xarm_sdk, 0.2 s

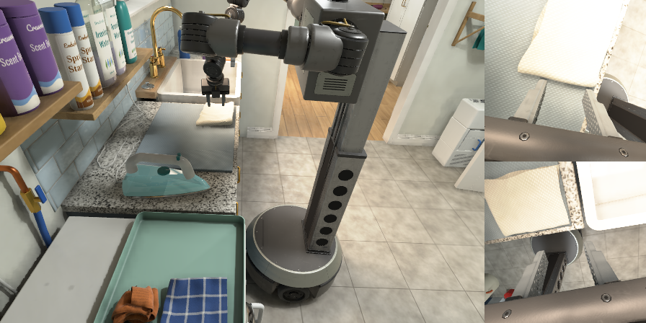R 407 -334 227, 0 17 -99, 5 -98 -17, 50. L 454 -72 140, 3 -37 -93, -99 -16 4, 50. Base. Camera 300 1041 681, 2 -80 -61, -100 -6 5
right.set_servo_cartesian([406.6, -334.4, 227.1, -170.1, -0.2, 2.7])
right.set_gripper_position(389)
left.set_servo_cartesian([453.6, -71.6, 140.0, 177.8, -21.8, -79.7])
left.set_gripper_position(384)
base.move(0.0, 0.0, 0.0)

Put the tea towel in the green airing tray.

right.set_servo_cartesian([406.4, -333.7, 227.5, -170.1, -0.2, 2.7])
left.set_servo_cartesian([457.6, -93.0, 133.6, 180.1, -24.2, -86.6])
